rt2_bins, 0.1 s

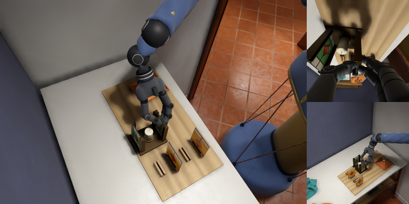R 793 197 134, -36 47 -81, -82 -58 3, 0, tips 0 -12 177, 15 10 178, -15 9 178. Base. Camera 849 629 960, -3 -52 -85, -100 -3 5

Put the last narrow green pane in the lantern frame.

0 128 128 131 128 128 128 249 128 127 128 128 129 128 128 129 128 128 128 128
